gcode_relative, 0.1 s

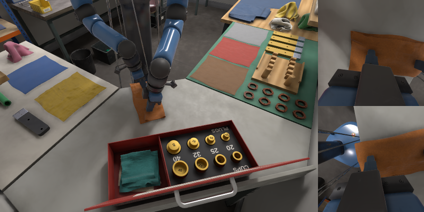R 299 21 17, -3 24 -97, 99 16 1, 0. L 454 42 17, 4 -24 -97, -99 -16 0, 0. Base. Camera 947 58 625, -64 4 -77, 8 100 -2

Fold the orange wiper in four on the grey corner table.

T1 G91 G1 X-0.7 Y1.0 Z0.0 A0.3 B0.2 C-0.6 S0.0
T2 G91 G1 X-0.6 Y0.2 Z0.0 A0.1 B0.0 C-0.4 S0.0
